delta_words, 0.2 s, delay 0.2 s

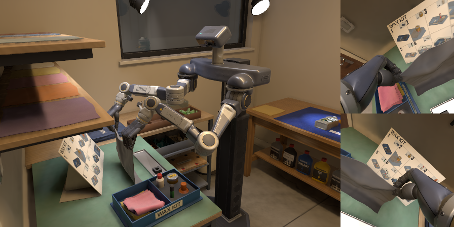R -328 547 1220, 8 99 -12, -84 1 -54, 0, tips 16 39 126, 24 52 126, 9 52 128, -10 43 56, -22 41 51. L -205 546 1017, -4 100 7, 88 0 48, 0, tips 16 -41 125, 24 -53 126, 7 -47 126, -10 -43 56, -22 -41 51. Base. Camera 1576, -1 35 94, 100 3 0

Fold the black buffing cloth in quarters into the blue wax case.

Rt501520493i498491496m497487493r500500500l501499501 Lt500482493i498510496m499508495r500500500l500500500 B500500500
